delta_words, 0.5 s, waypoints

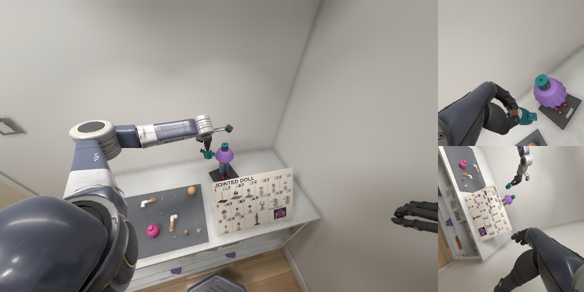R 456 356 89, 27 94 21, -62 0 78, 96, tips 15 -12 123, 21 106 124, 4 106 125, -13 107 122, -28 104 102. L -60 504 541, -1 100 1, 14 1 -99, 9, tips 16 -31 125, 24 -54 125, 8 -57 126, -10 -43 56, -22 -42 51. Base. Camera 850, 0 68 74, 100 0 0

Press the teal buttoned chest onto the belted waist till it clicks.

R right 0 tipaway 0 L right 40 up 30 away 30 ccw 24 close 9t502478492i498509496m498511494r500500500l500500500 B500500500
